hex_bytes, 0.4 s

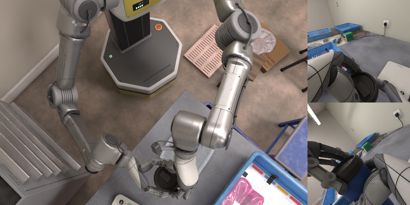R 55 833 -76, 97 25 7, 8 -2 -100, 71, tips 12 8 134, 25 94 135, 7 96 135, -11 98 131. L 48 774 -85, -39 89 -22, -49 0 87, 77, tips 10 4 134, 26 -88 135, 7 -90 135, -11 -84 131. Camera 1017, 0 98 21, 100 0 0

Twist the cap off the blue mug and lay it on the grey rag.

80080080080080080076180080080080080080080080080080080080080A7FA7D887380073164E800800800800800800800800800800800800
